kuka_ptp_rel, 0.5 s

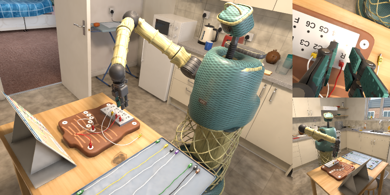R joints 136 48 38 116 -58 -77 37, 603 -283 159, -24 -3 -97, -16 99 0, 23. Torso joints 514. Base. Camera 1241 535 846, -61 -60 -51, -75 65 12

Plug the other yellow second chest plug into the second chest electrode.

PTP_REL {A1 -9.64, A2 -11.48, A3 2.98, A4 -9.58, A5 13.89, A6 -11.38, A7 -3.23}
GRIP(26.5)
